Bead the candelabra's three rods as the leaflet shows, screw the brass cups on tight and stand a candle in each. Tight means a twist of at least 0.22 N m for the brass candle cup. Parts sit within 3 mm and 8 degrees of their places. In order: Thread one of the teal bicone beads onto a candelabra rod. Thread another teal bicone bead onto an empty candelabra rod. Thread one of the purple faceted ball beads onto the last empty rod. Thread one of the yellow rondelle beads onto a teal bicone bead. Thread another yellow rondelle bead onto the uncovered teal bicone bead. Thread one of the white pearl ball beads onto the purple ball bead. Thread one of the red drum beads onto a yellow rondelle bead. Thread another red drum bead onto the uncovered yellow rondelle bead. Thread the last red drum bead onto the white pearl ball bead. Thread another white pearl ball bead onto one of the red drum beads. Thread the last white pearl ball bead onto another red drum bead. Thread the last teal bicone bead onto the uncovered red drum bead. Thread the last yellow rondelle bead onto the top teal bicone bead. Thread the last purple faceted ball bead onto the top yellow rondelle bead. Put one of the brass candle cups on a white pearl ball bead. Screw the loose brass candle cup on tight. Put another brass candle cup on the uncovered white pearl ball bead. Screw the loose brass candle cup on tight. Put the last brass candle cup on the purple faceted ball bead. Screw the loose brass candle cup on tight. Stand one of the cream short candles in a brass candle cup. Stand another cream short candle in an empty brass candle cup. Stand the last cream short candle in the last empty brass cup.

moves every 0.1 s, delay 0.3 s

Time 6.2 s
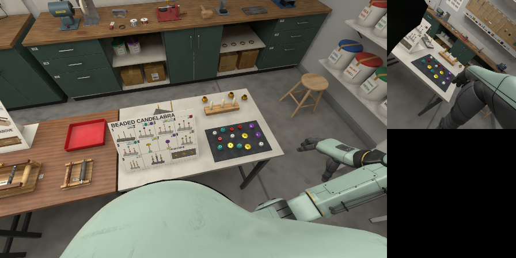C557 R619664315500600500467500595115t519487648i527625649m505626650r484626645e561644262

hold
R500497500
R500490500e500491500
R500483500e500483500
R500480500e499480500
R499484500e499482500
R499492500e499490500
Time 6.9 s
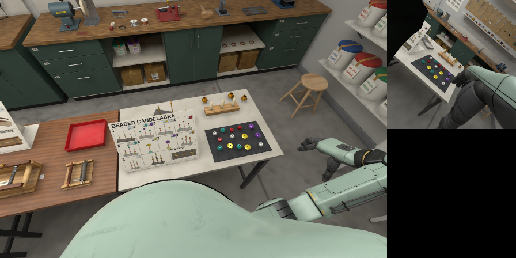C557 R619663315500600500467500595115t519487648i527625649m505626650r484626645e561644262

hold
R500500500
hold
hold
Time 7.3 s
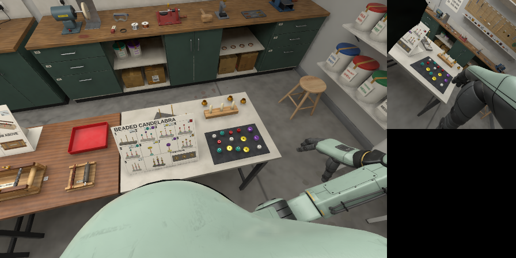C557 R619664315500600500467500595115t519487648i527625649m505626650r484626645e561644262

hold
B501500498
B503500492
B506500484
B509500477
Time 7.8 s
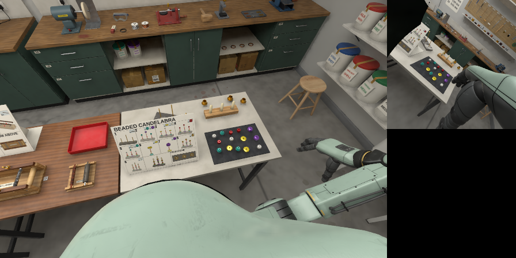C557 R619664315500600500467500595115t519487648i527625649m505626650r484626645e561643262

R500500500 B512500471
B514500465
R500500500 B517499458
B519499452
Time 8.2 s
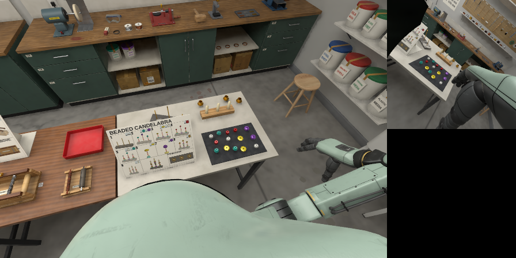C557 R619664315500600500467500595115t519487648i527625649m505626650r484626645e561644263

B521499449
R500500500 B522499445
B524499441
B525498438
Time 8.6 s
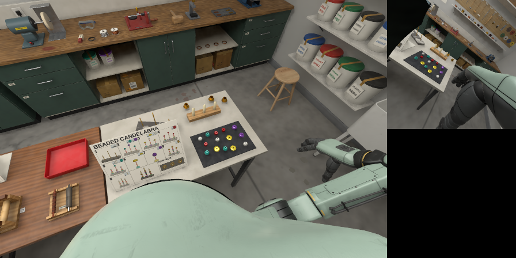C557 R619664314500600500467500595115t519487648i527625649m505626650r484626645e561643262

B526498435
B526498435
B527498435
B527498435
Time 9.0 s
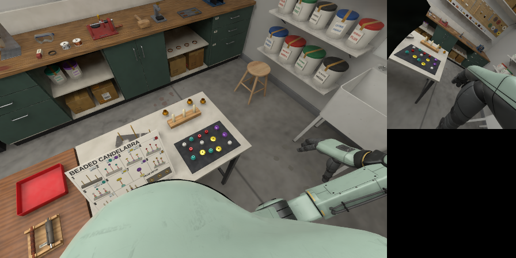C557 R620664314500600500467500595115t519487648i527625649m505626650r484626645e561643262

R500500500 B526498436
B525498437
B525498440
B524499443
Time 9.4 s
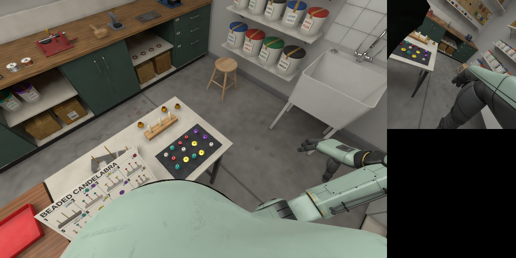C557 R620664314500600500467500595115t519487648i527625649m505626650r484626645e561643262

B522499447
B519499450
B517499455
B516499461
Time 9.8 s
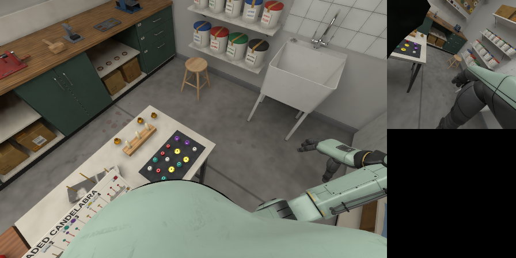C557 R620664314500600500467500595115t519487648i527625649m505626650r484626645e561643262

R500500500 B513499468
B510499475
B508499481
B505499487
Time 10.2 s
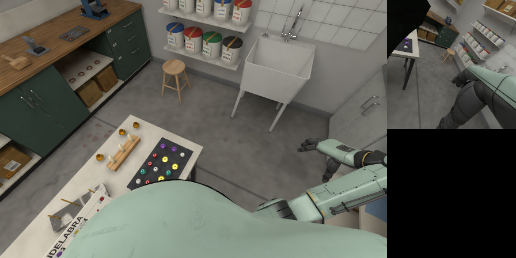C557 R620664314500600500467500595115t519487648i527625649m505626650r484626645e561643262

R499499500
hold
hold
hold
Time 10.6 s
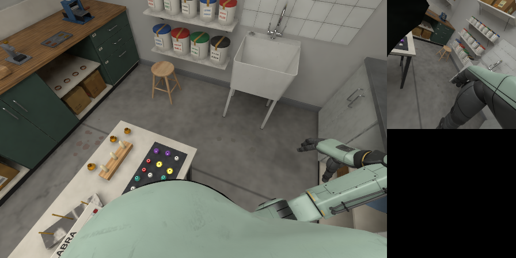C557 R620664314500600500467500595115t519487648i527625649m505626650r484626645e561643262

hold
B500500500
Ri499500500m500494500r500499500
Ri496500500m500466495r500479501
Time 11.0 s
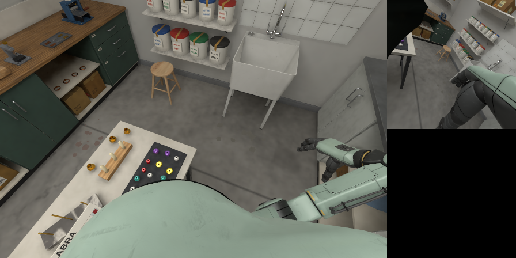C557 R619664315500600500467500595115t519487648i527625649m505626650r484626645e561644262

Ri494500500m501437471r500444487
Ri494500499m502441450r502428452
Rm503467450r503452441
Rm502490470r502482456
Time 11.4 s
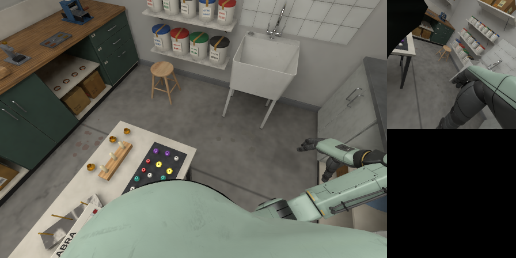C557 R619664315500600500467500595112t519487648i526625649m505613649r484620646e561643262

hold
Rr500499492
R499500500t500501500i499500500m500500499
R495502502t500504501i500497500
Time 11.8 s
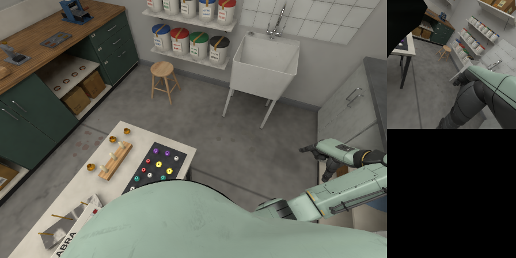C557 R619664315500600500468500595081t519487647i520620650m508553593r486549588e561643262

R489505504500501499500t500508501i500494500
R481508505499503499500t500510501i500491500
R474511507499503499500t500511500i500491499
R466515509499503498500t500510500i500490500
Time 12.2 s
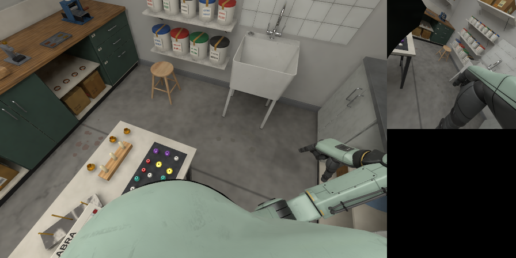C557 R618664315500600500468500595076t520490648i520617650m508553590r486548580e558645262

R460518510498503498500t500510500i500490500
R456519511498502499500t500510500i500490500
R454520510498502499500t500511500i500489500
R453520509498502499500t500511500i500489500
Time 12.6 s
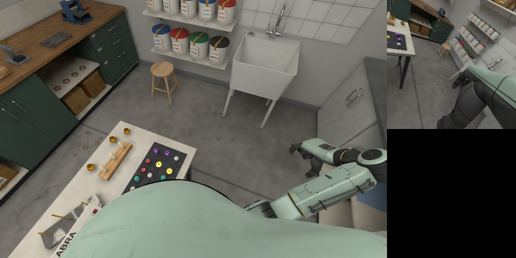C557 R605670319503600498473503596056t520504649i520605650m508553590r486548580e545654262

R452519509498502499500t500510500i500495500
R452518508498501499500t500510500i500495500
R451518507498501500500t500501500i500495500r500501499
R451518507497501500500t501511498i502483497m500500497r500501497
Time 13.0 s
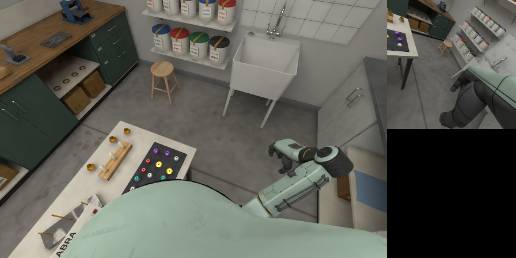C557 R587678322505600495476506597038t520515649i520592650m508553590r486548580e532661260

R451518506497500500500t500501500i500499500m499500500r501500500
R452517505498500500500t500501500i500501500m500500501
R451516504498500500500t499498501i498507501r500500501
R451515504497499500500i499503500
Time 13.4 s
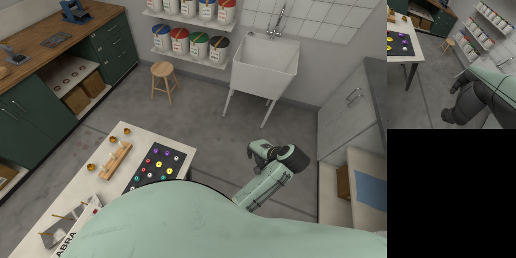C557 R563687326507599490478512597020t520527648i521579649m508553588r486549578e511667254

R450515503497499500500
R450515502497498501500
R451515502497498501500
R451515501496498501500
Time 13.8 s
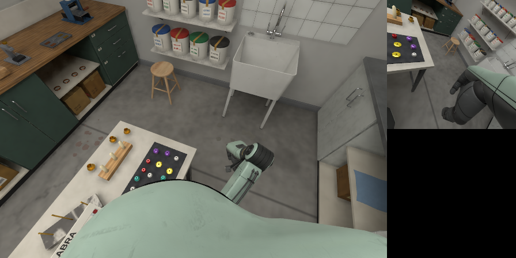C557 R544693328508599486477516596025t519525649i520586650m508553590r487549579e502669248

R452513500496497501500
R456512500496497501500
R462511499497497501500
R470510499497497501500
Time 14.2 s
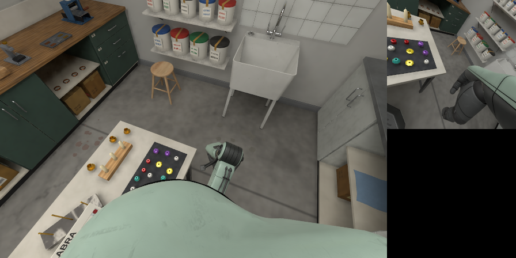C557 R522700328508598480475522594025t519525649i520586650m508553590r486549579e496669240

R476508499497497502500
R484506499498498501500
R491505499499499501500
R496503500499499501500
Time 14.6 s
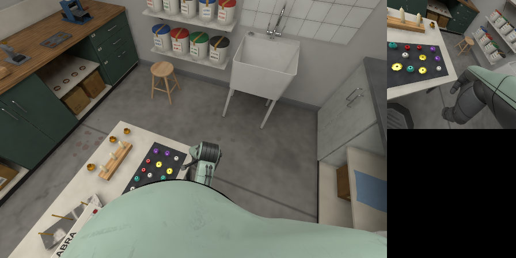C557 R503705327509596474470528591025t519525649i520586650m508553590r486549579e496669236

hold
hold
hold
hold
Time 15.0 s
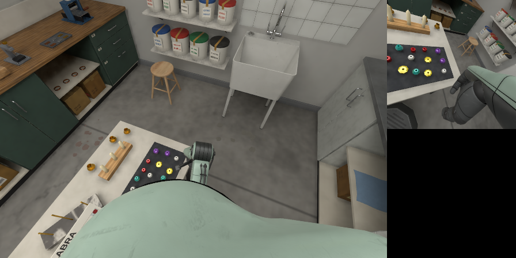C557 R499707327509596472468529590025t519525649i520586650m508553590r486549579e496669236

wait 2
R498499500500499500500t500501500
R496498500501497501500
R493498500501493501500
R490499499501490501500
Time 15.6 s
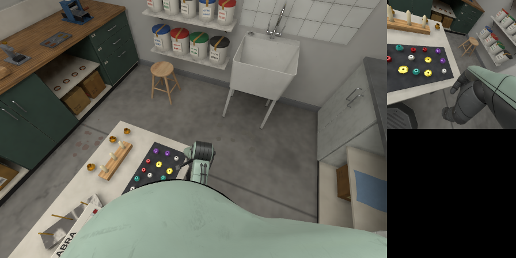C557 R499707327509596472467529590025t519525649i520586650m508553590r486549579e496669236

R485500499501488502500
R480502499502486503500
R476503500502484503500
R473504499501483504500
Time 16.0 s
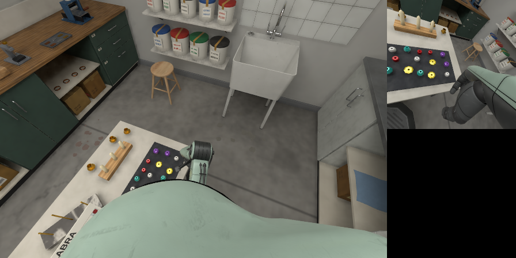C557 R496707327511596475457527586024t519526649i520586650m508553590r486549579e496669237

R472505499501483504500
R472506499501484504500
R471506500501484504500
R470506500501483504500
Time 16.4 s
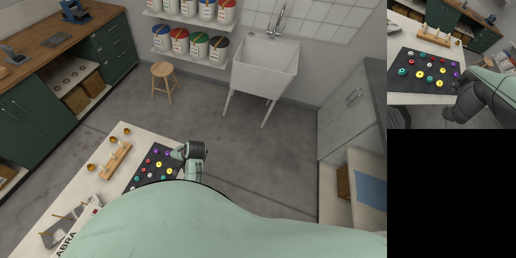C557 R485708327512597480435523573024t519526649i520586650m508553590r486549579e496669237

R469506500501483505500
R469507500501483505500
R469507500500483504500
R469507500500483504500
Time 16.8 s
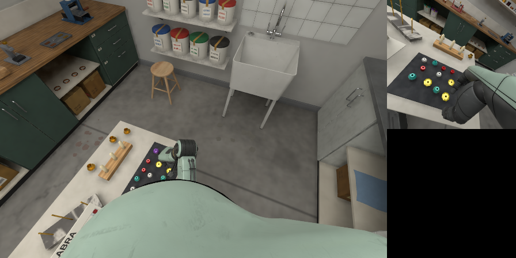C557 R469711327512598485416518551024t519526649i520586650m508553590r486549579e497669241

R469507500500484505500
R469507500499484505500
R470508500499483504500
R470508501499483504500
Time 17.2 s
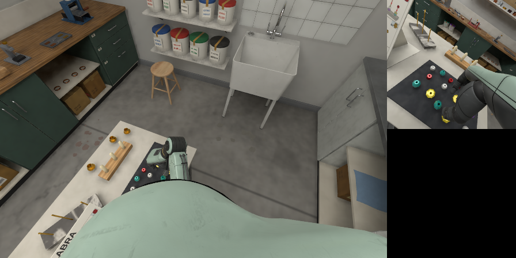C557 R457714327510599487405514530024t519526649i520586650m508553590r486549579e496669245

R470507500498483504500
R472507500498484504500
R474507500498484504500
R475506500498484504500
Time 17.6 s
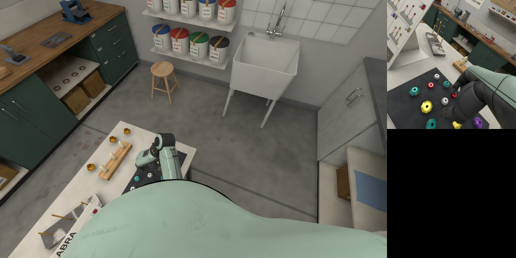C557 R444718327508599488400509504024t519526649i520586650m508553590r486549579e493668254

R479505501499486503500
R484504501499488503500
R488502500498490502500
R492501500499492501500
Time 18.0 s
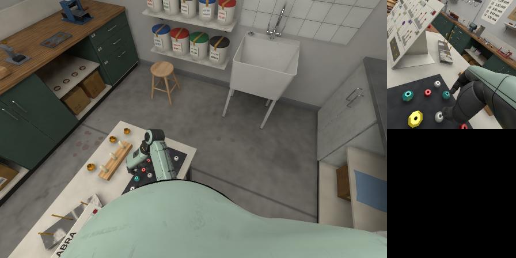C557 R431721327507599487403503476024t519526649i520586650m508553590r486549579e487665266

R495501500499495501500
R497501500499497501500
hold
hold
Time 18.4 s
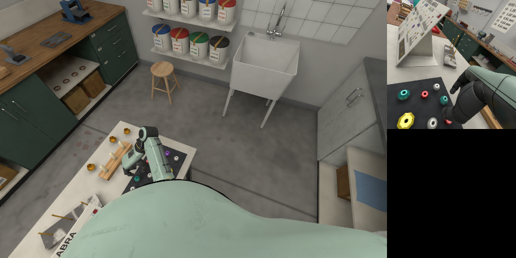C557 R427722326506599486407501464024t519526649i520586650m508553590r486549579e484664271

R500500500
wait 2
R496505497
R492510494
R492517493
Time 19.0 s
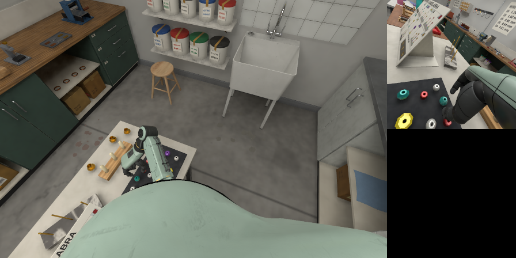C557 R426722327506599485407500463024t519526649i520586650m508553590r486549579e483663272

R494521494
R497521496
R500519499
R501514500
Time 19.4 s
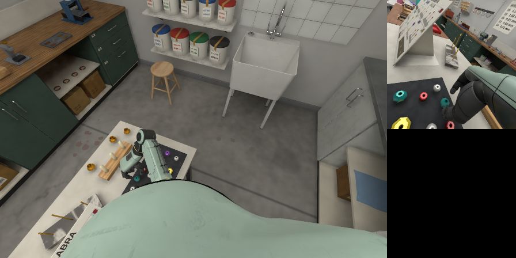C557 R423729324506599485407500463024t519526649i520586650m508553590r486549579e482663272

R500509500
hold
hold
Rt500503500i500499500
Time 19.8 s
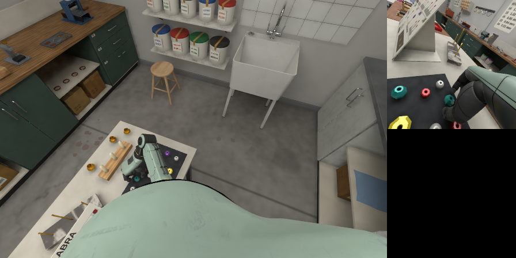C557 R423736324506599485407500463024t519526649i520586650m508553590r486549579e482663272

Rt500506500i500496501
hold
Rt500505500i501495500
Rt500505500i501493500
